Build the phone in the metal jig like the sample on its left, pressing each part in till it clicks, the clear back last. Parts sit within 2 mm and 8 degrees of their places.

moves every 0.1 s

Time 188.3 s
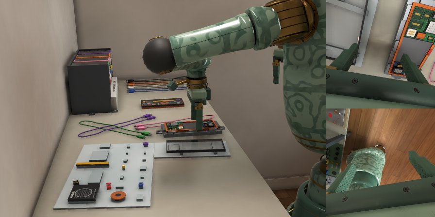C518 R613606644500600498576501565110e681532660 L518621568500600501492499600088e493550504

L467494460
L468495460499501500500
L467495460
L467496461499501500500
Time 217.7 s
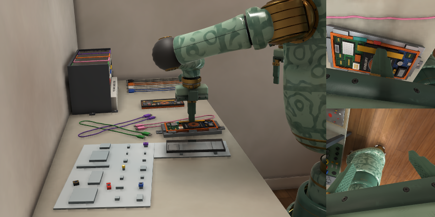C518 R613606644500600498576501565110e681531660 L518628597499600500599501510000e498554530

L500509499
L500511499
hold
hold
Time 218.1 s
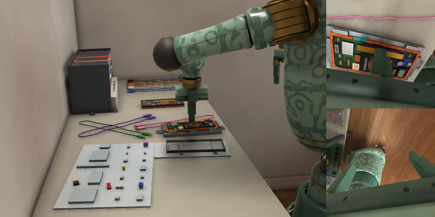C518 R613606644500600499576501565110e681531660 L518628597499600500599501510000e498554530

L500504500
L500499500
L500494500
L500489497
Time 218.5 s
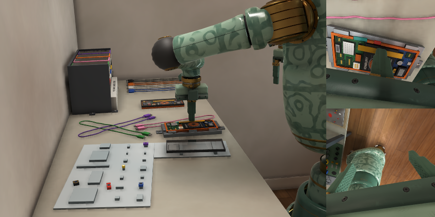C518 R613606644500600498576501565110e681532660 L518627597499600500600501510000e498553530

L496488486
L490490473500501500528
L486491461
L484490455500501500500
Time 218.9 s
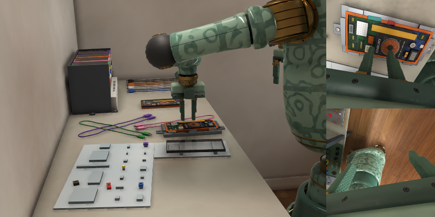C518 R613606644500600498576501565110e681531660 L513623584499600500600501509028e494550519

L483491452500501500500
L483492452
L483494452499501499500
L483495452499502499500
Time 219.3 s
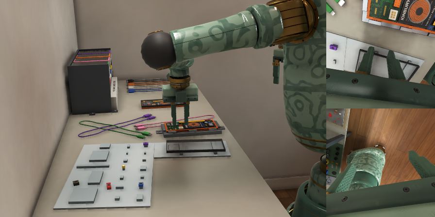C518 R613606644500600498576501565110e681531660 L506619566500600501600500508028e492545496

L483496452
L483496452500501500500
L483497452500501500500
L483498452499501500500
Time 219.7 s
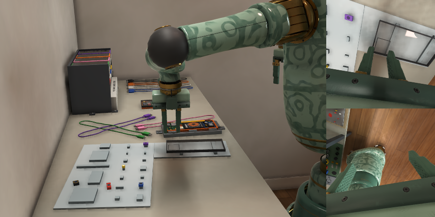C518 R613606644500600498576501565110e681531660 L498618542500600501600500505028e497540475

L482499453499502500500
L483499453
L483500452500501501500
L483501452
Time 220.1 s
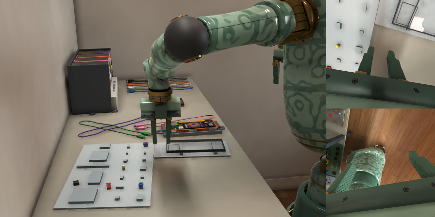C518 R613606644500600498576501565110e681531660 L490618521500600501600500503028e507533458

L483502453499501500500
L482503452499502500500e521490477
L482505453e521493479
L484507454500501500500
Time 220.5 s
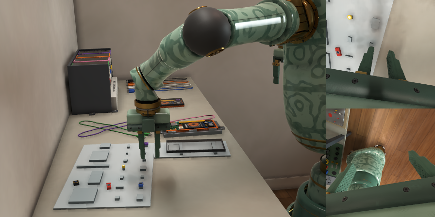C518 R613606644500600498576501565110e681532660 L482620500500600500600500501028e516529448

L485509458500501500500
L488511465500501500500
L491513477
L495512487500502500500
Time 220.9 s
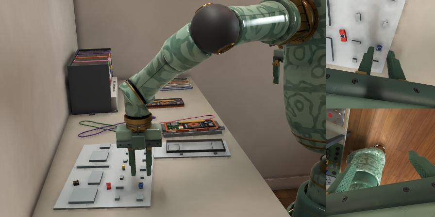C518 R613606644500600498576501565110e681531660 L477625487500600500600500500028e520527445

L498507495
L500502499
hold
hold
L500505500499500500494
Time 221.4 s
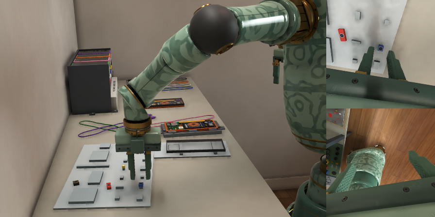C518 R613606644500600498576501565110e681531660 L477626486500600500600500498028e519527445

L500511500
L500511500
L501507500
L501503500
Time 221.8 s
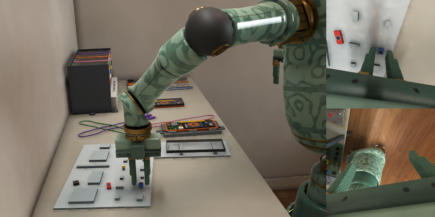C518 R613606644500600498576501565110e681532660 L477631486500600500600500498022e517529447

L500501500
hold
hold
L501499500500499500478
hold
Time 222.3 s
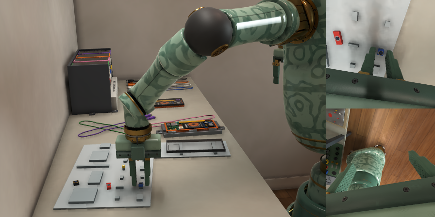C518 R613606644500600498576501565110e681532660 L477631486500600500600500499016e517529447

L500500499
hold
L500499501
L501494506
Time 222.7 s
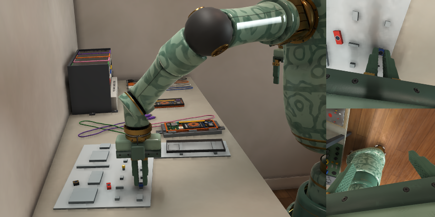C518 R613606644500600498576501565110e681532660 L477631486500600500600500499010e517529447

L503488514
L506484524
L507484533500499500500
L509485542
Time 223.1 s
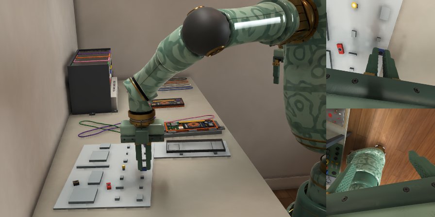C518 R613606644500600498576501565110e681531660 L480624499500600499600500500010e516529448

L510487548500499500500
L510490550501498500500
L510492550501498500500
L511494550
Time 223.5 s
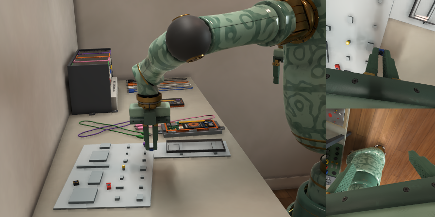C518 R613606644500600498576501565110e681531660 L484620518500600500600500503010e508533457

L511495551500499500500
L511496551500498500500
L510497551e480510539
L511498550501499500500
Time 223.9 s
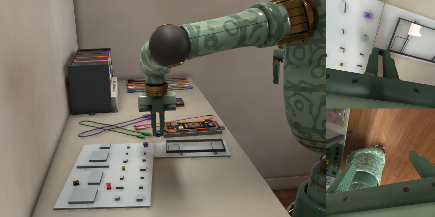C518 R613606644500600499576501565110e681531660 L489618543500600500600500505010e498539473

L510499551501499500500
L511501550500498500500
L511502551
L511503550500499500500
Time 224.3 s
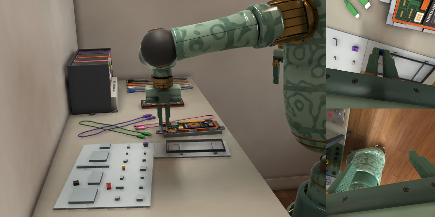C518 R613606644500600499576501565110e681531660 L493619563500600499600500507010e492543493

L510505549501499500500
L509507544501498500500
L508509537
L506510526501499501500
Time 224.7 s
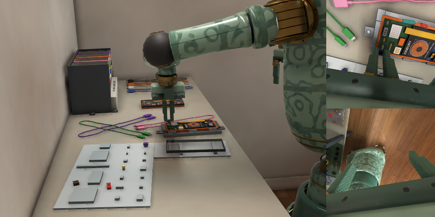C518 R613606644500600498576501565110e681531660 L497622584500600499600500509010e493548513

L503510515501499501500
L501507506
hold
hold
hold
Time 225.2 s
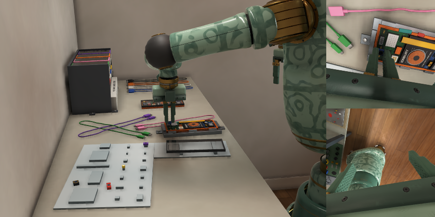C518 R613606644500600498576501565110e681531660 L497625587499600500600501510010e494550517

hold
L501503499
L501507500
L500508500
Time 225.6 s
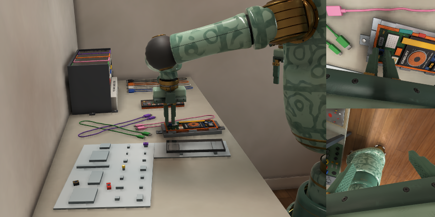C518 R613606644500600498576501565110e681531660 L498627587499600500600501510010e494551517

L500506500
L500504499
L500503499e500498502
L500504500
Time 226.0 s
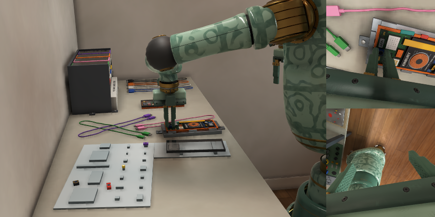C518 R613606644500600498576501565110e681531660 L498629587499600500600501510010e494551517

L500506500
L500509499
L500510500
L500511499
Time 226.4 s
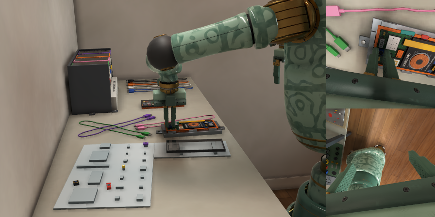C518 R614606644500600499576501565110e681531660 L498629587499600500600501510010e494551518

hold
hold
L500506499
L500502499499500499510
L501501500499500499506
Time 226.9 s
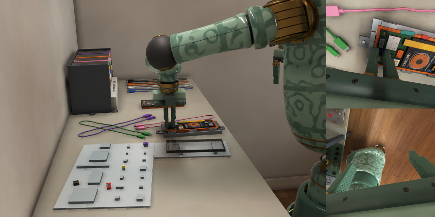C518 R613606644500600498576501565110e681531660 L498629587500600499600500510019e494551518

hold
L501500500
L501499500
L500494500
L498488497
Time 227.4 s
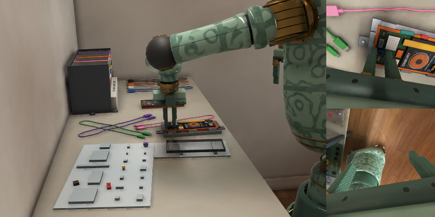C518 R613606644500600498576501565110e681531660 L498628587500600499600500510016e494551518

L491487487500499500500
L483489474500498500514
L476489465500498500500
L471489459500497500500
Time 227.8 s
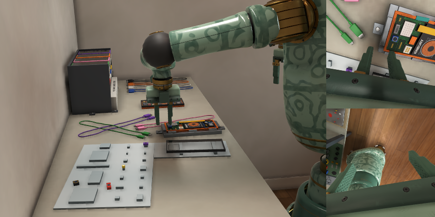C518 R613606644500600498576501565110e681531660 L491623577500600500599500512030e492547507

L470491456500497500500
L470492455500497500500
L470493456500497500500
L470494456500497500500
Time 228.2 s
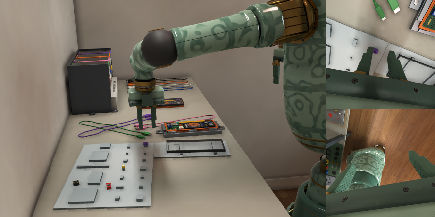C518 R613606644500600498576501565110e681531660 L477619558500600500599500517030e493543490

L470496456500496500500
L469497456499496500500
L469497456499497500500
L470498456500497500500
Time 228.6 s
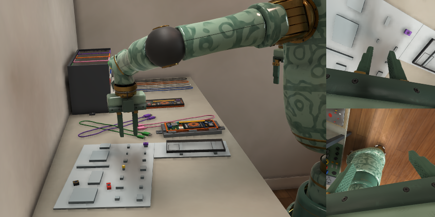C518 R613606644500600498576501565110e681531660 L464618538500600500598500522030e496540477

L470500456500497501500
L469501455500497501500
L470502456500497500500
L470503457500497500500
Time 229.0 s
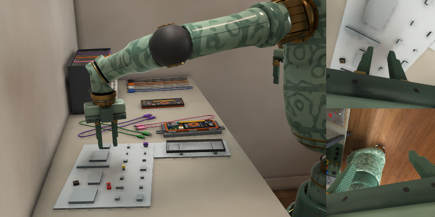C518 R613606644500600498576501565110e681531660 L450618519500600500597500526030e499539471

L469505456499496501500
L470508457499497501500
L474511462500497500500
L478513469500497500500
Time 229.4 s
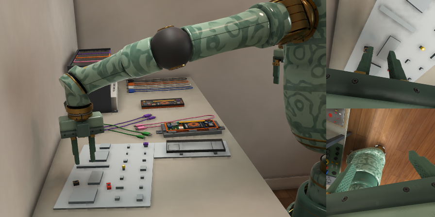C518 R613606644500600498576501565110e681531660 L438622500501600500595499531030e499541472

L485515480500497501500e495507512
L492515489500497501500
L497508496499498501500
hold
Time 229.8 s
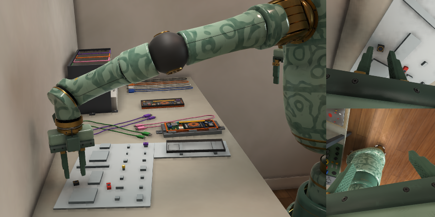C518 R613606644500600498576501565110e681532660 L433628494500600500594500535030e497543476

hold
hold
L500506500500499500494
L500512500
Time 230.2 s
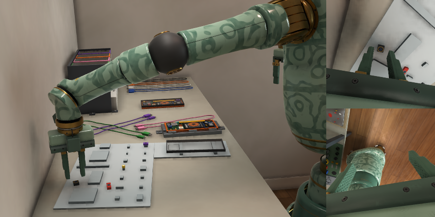C518 R613606644500600498576501565110e681532660 L433629494500600499594500535024e497544476

L500511500
L500507500
L501504500
hold
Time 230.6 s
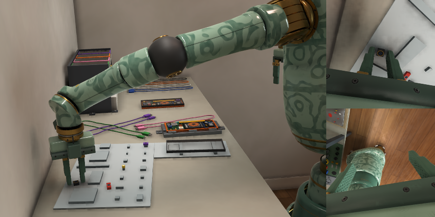C518 R613606644500600498576501565110e681532660 L433632494500600499593500535024e497546478

hold
L500499500501500500483
hold
L500500499500500500500
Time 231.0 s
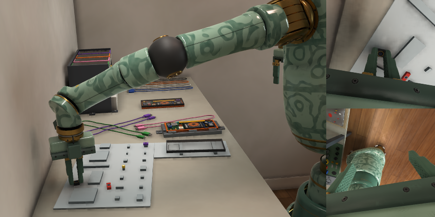C518 R613606644500600498576501565110e681532660 L433632494500600500594500535014e497546478

hold
L500499500
L500496500
L502491502
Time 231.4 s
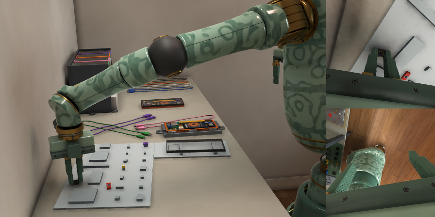C518 R613606644500600498576501565110e681532660 L433631494500600500593500535014e497546478

L508485510500501500500
L516481520
L523481530500502500500
L528484537500503499500
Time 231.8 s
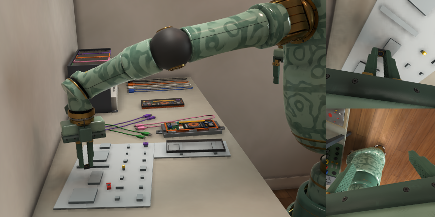C518 R613606644500600498576501565110e681532660 L439625502499600500594501534014e499540472

L531487541500503499500
L531490541500503499500
L532492542500504499500
L532494542501504499500
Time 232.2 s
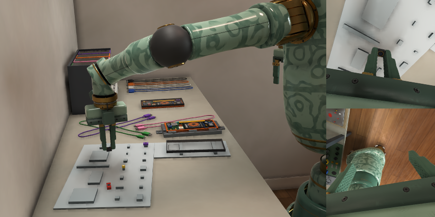C518 R613606644500600498576501565110e681532660 L453620521500600499596501529014e499539471

L532495542501503500500
L531496541500503500500e493500516
L531498542500503499500
L531498543500503499500
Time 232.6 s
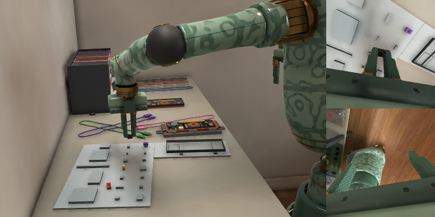C518 R613606644500600498576501565110e681531660 L468618542500600500597500524014e496539477

L532500542500504500500
L532500541500504500500
L532500541500503500500
L531501542500503500500
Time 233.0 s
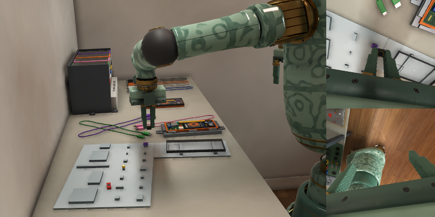C518 R613606644500600498576501565110e681531660 L482618560499600499598501519014e493542489

L531504542501503500500
L530505540501503499500e497505537
L528507536501504499500
L523508531500504500500
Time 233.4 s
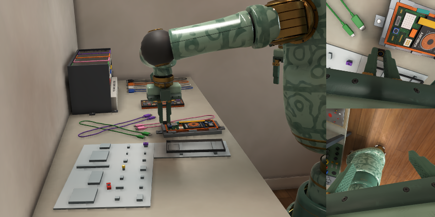C518 R613606644500600498576501565110e681532660 L493621576500600500599500514014e492545506

L516510522500503500500
L510510513500503500500
L505506505
hold
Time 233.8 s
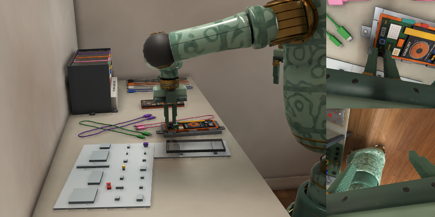C518 R613606644500600498576501565110e681532660 L498625582500600499599500510014e493548513

L500500499
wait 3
L500503500
L500507500
L501508500
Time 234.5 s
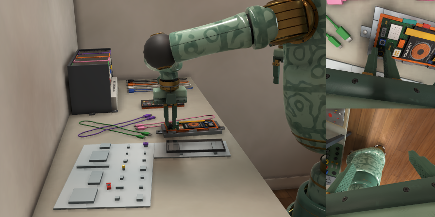C518 R613606644500600498576501565110e681532660 L498626582500600500599500510014e493549513

L501506500
L500504500
L500503500
L500504500
